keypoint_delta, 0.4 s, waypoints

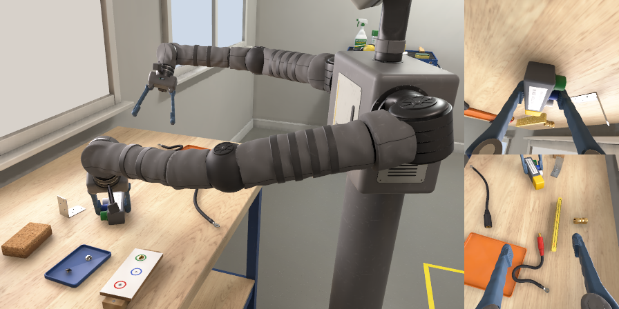R -274 456 1428, -19 81 -56, -98 -19 6, 124. L -326 595 1025, -12 85 52, -98 0 -21, 62. Camera 619, 1 39 92, 100 -2 0

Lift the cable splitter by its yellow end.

R500500500 L505480489528504512512504486
